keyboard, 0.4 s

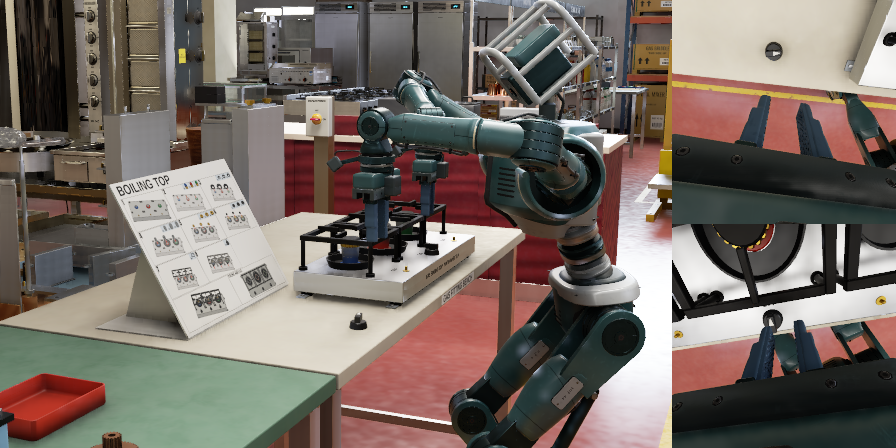R 215 383 2239, -1 100 0, 35 0 94, 23. L 79 358 1817, 1 100 0, 50 -1 87, 31. Base. Camera 1362, 0 18 98, 100 0 0

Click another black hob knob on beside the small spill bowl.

R> a28 r25 w86 q7 L> a24 f52 s8 e37
